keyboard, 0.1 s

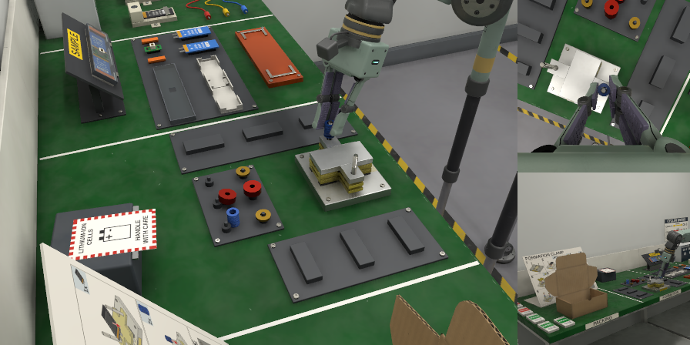R 107 508 722, -27 94 -22, -65 0 76, 17. Base. Camera 589, -2 65 76, 100 3 0

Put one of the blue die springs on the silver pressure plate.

> f2 x7
